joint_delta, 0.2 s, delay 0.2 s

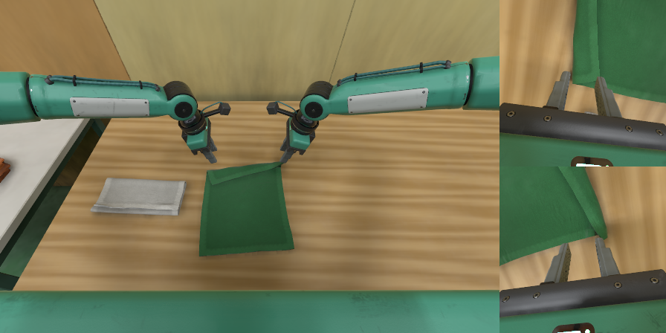R joints 102 35 -118 104 97 -52 -21, 579 -107 923, 7 25 -97, 100 -9 4, 35. L joints 96 37 -111 104 93 -58 -21, 579 114 921, 6 -24 -97, -100 -8 -4, 35. Torso joints 652. Base. Head 0 52. Camera 131 0 1435, 61 0 -79, 0 -100 0

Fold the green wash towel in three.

R485487512467505497433500 L494524501513490512447500 B500500500 E500500
